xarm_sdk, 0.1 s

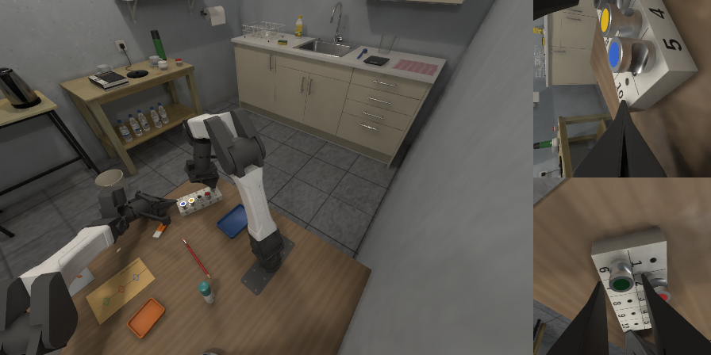R 403 -388 59, 8 23 -97, -93 36 1, 35. L 466 -255 31, 16 -90 -40, -7 40 -92, 0. Camera -110 -65 649, 44 -57 -70, -79 -61 0
right.set_servo_cartesian([402.6, -388.5, 59.1, 179.5, 14.3, -111.2])
right.set_gripper_position(394)
left.set_servo_cartesian([466.3, -254.6, 31.4, -113.7, 0.2, -169.8])
left.set_gripper_position(0)

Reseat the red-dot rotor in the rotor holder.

right.set_servo_cartesian([398.6, -378.9, 70.3, 179.7, 14.3, -111.0])
left.set_servo_cartesian([466.4, -254.5, 31.5, -113.8, 0.2, -169.8])
